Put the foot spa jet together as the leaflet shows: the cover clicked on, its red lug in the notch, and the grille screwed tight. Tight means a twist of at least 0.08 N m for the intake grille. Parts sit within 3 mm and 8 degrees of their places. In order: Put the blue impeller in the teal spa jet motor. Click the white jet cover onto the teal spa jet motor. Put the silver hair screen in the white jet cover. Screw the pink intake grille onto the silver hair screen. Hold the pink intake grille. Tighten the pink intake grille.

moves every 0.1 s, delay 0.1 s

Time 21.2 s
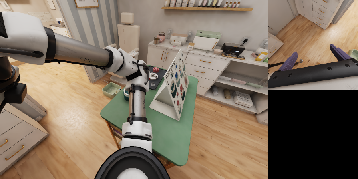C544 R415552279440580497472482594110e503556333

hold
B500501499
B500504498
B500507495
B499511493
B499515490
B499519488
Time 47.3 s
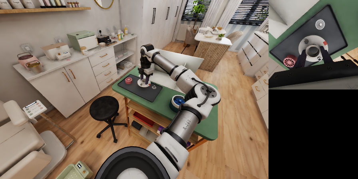C544 R519609382500600500560500420047e566566306

R545485461499471500500
R544485461499471500500e524488453
R545487461499471500500e521488451
R545490461500471500500e519493451
R545494461500470500500e516494450
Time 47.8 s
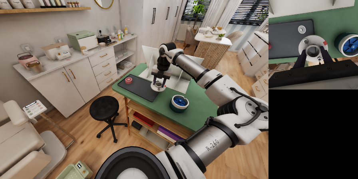C544 R542602363499600500592500460047e579558282

R546498460499470500500e513494449
R544501462499472499500e510499453
R540504465500474500500e508505458
R531506473500480500500e504501467
R520506483500487500500e501496478
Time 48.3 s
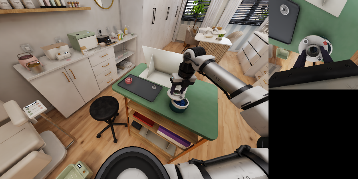C544 R564601343499600500600501509047e586558257

R510506492499493499500e500496488
R504505497e500499496
R501503499e500500499
R500502500
hold
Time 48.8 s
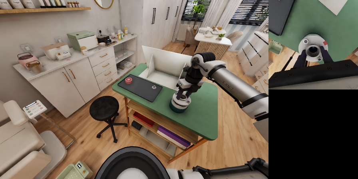C544 R570604338500600499598500522047e587557251

hold
hold
R499501500
R499503500500501500500
R500505500
R501505500
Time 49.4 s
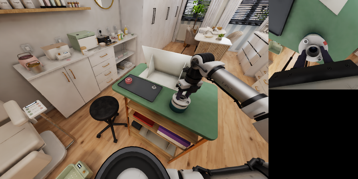C544 R570605339500600499598500521047e587558251

R500504500
R500504500
R500505500
R500505500
hold
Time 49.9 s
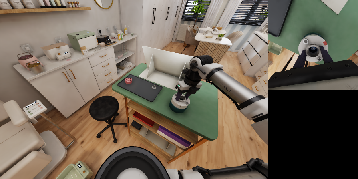C544 R570607339500600499598500521047e587559251

hold
R500505500
R500509500
R500512500500500500500
R500515500
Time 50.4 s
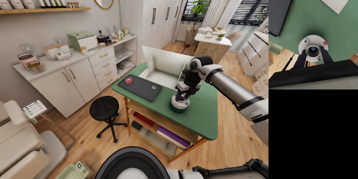C544 R570608339500600500598500521047e587560251

R500515500
R500516500
R500515500
R500514500
R500510500
R500504500
R500500500
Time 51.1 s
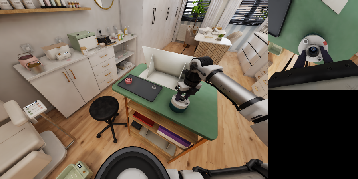C544 R570608339499600500598501521047e587560251

R500497500
R500496500
hold
hold
R500497500500500500513
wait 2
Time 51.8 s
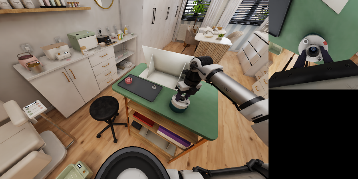C544 R570608338499600500598501521047e587559250

hold
hold
hold
R499495500
R498486502
R494482509503502499500
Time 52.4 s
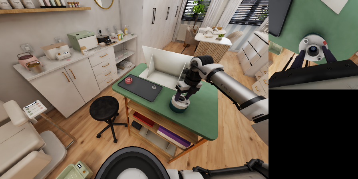C544 R570607339499600500598501521060e587559250

R487485519506506498500
R479493532509509498474
R472503543511512498500
R468510550513514498500
R466513552515515499500
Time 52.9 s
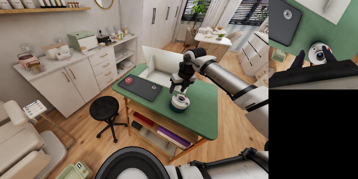C544 R562601351503599511600496509060e585555258

R466514553516515500500
R467514552516515500500
R469515549515514501500
R472515544513512501500
R479515533510509501500
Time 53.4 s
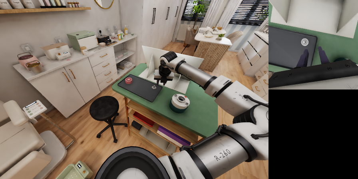C544 R545608377509594533598497482034e581557276

R487513520507505501500
R495509509
R499506503502501500500
hold
R500503500
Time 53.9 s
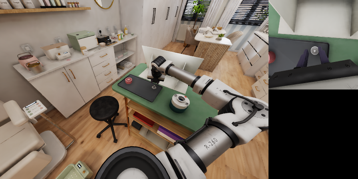C544 R539614386511590542596500473034e579560284

hold
hold
hold
R500506500
R501512500500500500488
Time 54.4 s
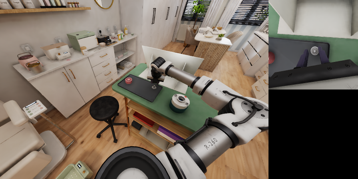C544 R539615386512590542596500473034e579560284

R501514500
R501512500
R501508500
R500505500
R500503500
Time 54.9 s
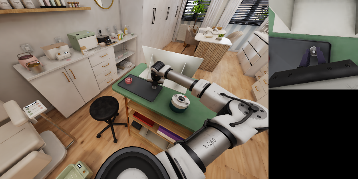C544 R539621386512590542596500473022e579563284

R500502500
hold
hold
R500500500500500500478
hold
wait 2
